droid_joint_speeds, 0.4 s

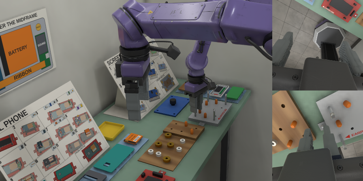R joints 137 13 -3 118 -20 -22 52, 419 -298 79, 1 0 -100, -55 -84 0, 24. L joints 152 36 33 89 -12 -102 57, 517 276 395, 0 0 -100, 0 -100 0, 94. Torso joints 795. Base. Camera 328 1031 803, 22 -88 -43, -97 -21 -7

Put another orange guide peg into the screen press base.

[-0.19, -0.08, 0.14, -0.22, 0.00, -0.07, 0.16, 0.75, 0.01, 0.00, 0.00, 0.01, 0.00, 0.00, 0.01, 0.00, 0.001, 0.000, 0.000, 0.000]
